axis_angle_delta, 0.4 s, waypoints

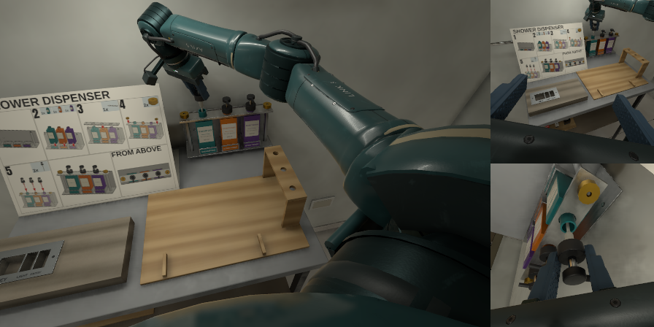R 647 -349 222, 12 -41 -90, 97 25 1, 32. L 262 330 405, 62 -72 -32, -79 -59 -18, 110. Base. Head -40 44. Camera 92 -53 534, 55 -46 -69, -64 -77 0

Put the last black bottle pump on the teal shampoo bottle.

right position: 0.0 0.0 -3.2; rotation: 0.48 -0.74 0.46 0.1; gripper: 0.0
left position: 0.0 0.0 0.0
base: 0.0 0.0 0.0
